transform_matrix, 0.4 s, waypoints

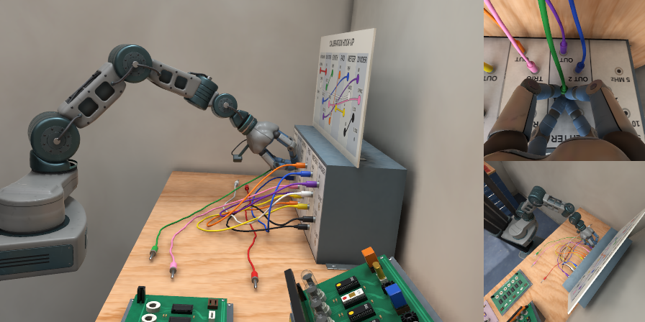R 764 93 139, 76 -29 -58, 63 52 57, 10, tips 0 -19 155, 14 0 154, 0 10 152, -6 0 151. Base. Camera 87 -1054 447, 40 89 -23, 92 -39 6
matrix: -0.138 0.634 0.761 0.764 0.806 0.518 -0.285 0.093 -0.575 0.574 -0.582 0.139; gripper: 0.010; thumb: 0.000 -0.019 0.155; index: 0.014 0.000 0.154; middle: 0.000 0.010 0.152; ring: -0.006 0.000 0.151
base: 0.000 0.000 0.000

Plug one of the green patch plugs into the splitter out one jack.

matrix: -0.129 0.626 0.769 0.753 0.805 0.519 -0.287 0.097 -0.579 0.582 -0.571 0.145; gripper: 0.034; thumb: 0.000 -0.028 0.158; index: 0.028 0.000 0.157; middle: 0.000 0.027 0.157; ring: -0.027 0.000 0.157
base: 0.000 0.000 -0.001
